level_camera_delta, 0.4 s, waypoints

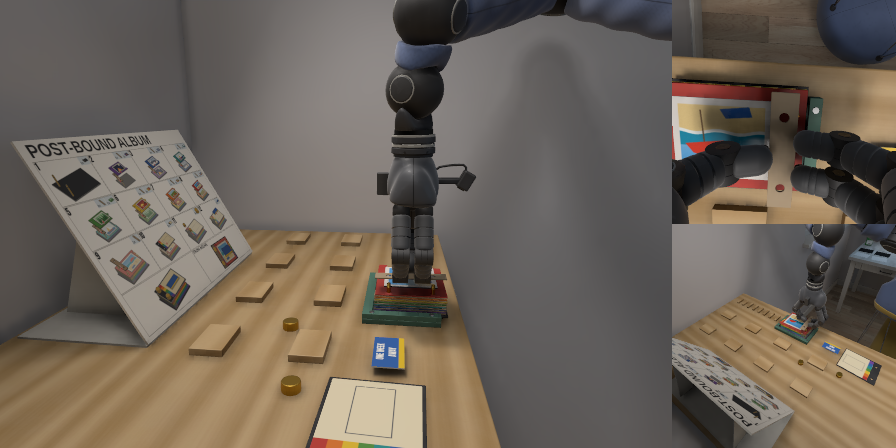R 108 233 640, 1 100 0, -14 0 -99, 14, tips 0 -21 159, 15 16 160, -15 16 160. Base. Camera 295, 0 23 97, 100 1 0

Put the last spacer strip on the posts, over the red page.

R499505490500500501486t500503498i500497499m500498498 B500500500
